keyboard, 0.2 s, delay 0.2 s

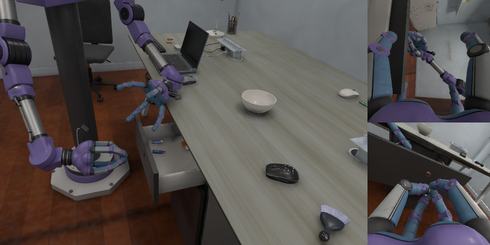R -197 680 768, 97 15 21, 15 37 -92, 0, tips 0 -12 174, 16 -2 176, 7 3 174, -6 9 175. L -161 559 946, -54 11 -83, 50 -76 -43, 195, tips 0 110 179, 110 0 179, 8 -105 180, -110 0 179. Camera 756, 3 55 83, 100 -5 0

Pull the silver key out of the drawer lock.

R> a1 L> x25 middle -3 -5 0
